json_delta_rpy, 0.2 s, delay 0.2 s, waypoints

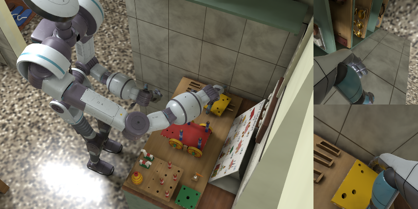R 764 194 873, 8 -1 -100, 28 96 1, 119, tips 21 -28 143, 30 144 144, 6 145 146. L 332 275 711, -44 83 -34, -71 -9 70, 56, tips 22 -19 153, 30 -96 155, 6 -96 154. Base. Camera 834 -949 2585, -19 50 -84, 95 31 -3

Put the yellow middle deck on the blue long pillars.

{"right": {"position": {"x": 0.0, "y": 0.0, "z": -3.0}, "rotation": {"roll": -0.1, "pitch": -0.1, "yaw": -0.3}, "thumb": {"thumb_x": 1.0, "thumb_y": 3.0, "thumb_z": 2.0}, "index": {"index_x": 0.0, "index_y": -3.0, "index_z": 2.0}, "middle": {"middle_x": 0.0, "middle_y": -4.0, "middle_z": 2.0}}, "left": {"position": {"x": 0.1, "y": 0.5, "z": 0.9}, "grip": 0.48, "thumb": {"thumb_x": -0.2, "thumb_y": -0.5, "thumb_z": 0.0}, "index": {"index_x": 0.0, "index_y": -0.1, "index_z": 0.0}, "middle": {"middle_x": 0.0, "middle_y": -0.1, "middle_z": 0.0}}}
